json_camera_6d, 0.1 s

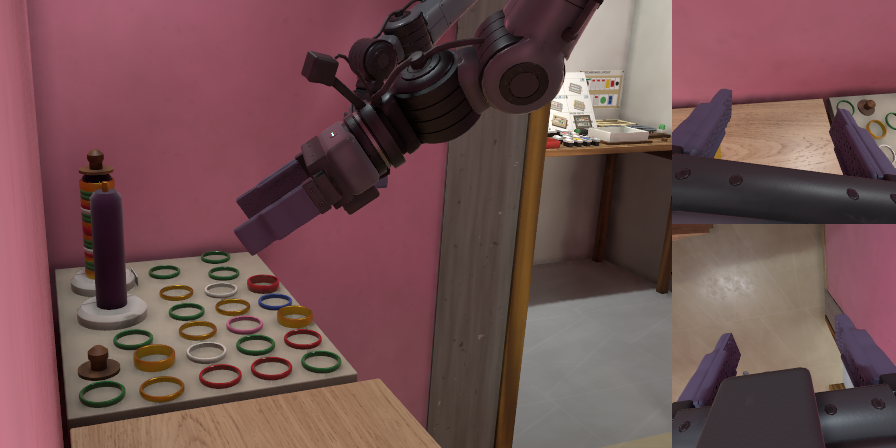R 58 -90 1381, -3 96 29, -36 -28 89, 94. L -79 -5 718, -83 55 8, -11 -29 95, 94. Base. Camera 519, 3 -96 -29
{"right": {"position": [0.058, -0.090, 1.381], "rotation": [-0.933, 0.076, -0.353, -0.359, -0.280, 0.890], "gripper": 0.094}, "left": {"position": [-0.079, -0.005, 0.718], "rotation": [-0.545, -0.783, -0.300, -0.106, -0.291, 0.951], "gripper": 0.094}, "base": [0.000, 0.000, 0.000]}

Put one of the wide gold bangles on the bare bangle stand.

{"right": {"position": [0.058, -0.091, 1.382], "rotation": [-0.933, 0.076, -0.353, -0.359, -0.280, 0.890], "gripper": 0.094}, "left": {"position": [-0.079, -0.005, 0.718], "rotation": [-0.544, -0.783, -0.301, -0.107, -0.292, 0.951], "gripper": 0.094}, "base": [-0.001, -0.008, -0.036]}
